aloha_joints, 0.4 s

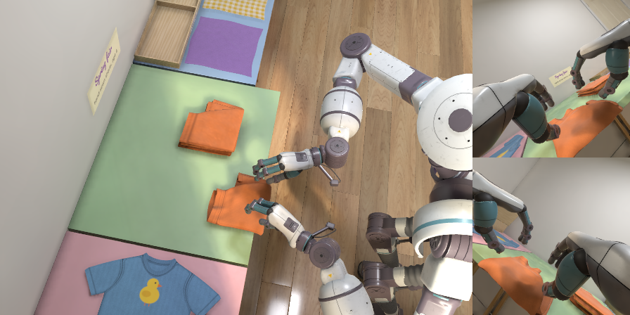R joints 97 51 -90 140 -23 -68 88, 636 -13 840, 68 27 -69, 64 26 73, 47, tips 21 25 153, 30 92 155, 5 92 155. L joints 41 50 -24 142 -2 -42 49, 635 128 843, 67 -28 -68, -63 26 -73, 46, tips 21 -25 153, 30 -91 154, 6 -92 154. Torso joints 284. Base. Camera 654 874 2389, 5 -52 -85, -98 -19 6
[0.708, 0.869, -0.426, 2.477, -0.043, -0.736, 0.858, 0.39, 0.021, -0.025, 0.153, 0.030, -0.091, 0.154, 0.006, -0.092, 0.154, 1.690, 0.894, -1.578, 2.449, -0.399, -1.181, 1.536, 0.39, 0.021, 0.025, 0.153, 0.030, 0.092, 0.155, 0.005, 0.092, 0.155, 0.284, 0.000, 0.000, 0.000]

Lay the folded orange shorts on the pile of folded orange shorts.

[0.469, 0.630, -0.301, 2.451, -0.424, -0.500, 0.908, 0.44, 0.022, -0.021, 0.153, 0.030, -0.094, 0.154, 0.006, -0.094, 0.154, 1.552, 0.850, -1.617, 2.412, -0.825, -1.289, 1.640, 0.44, 0.021, 0.021, 0.153, 0.030, 0.094, 0.155, 0.005, 0.095, 0.155, 0.286, 0.000, 0.000, 0.000]
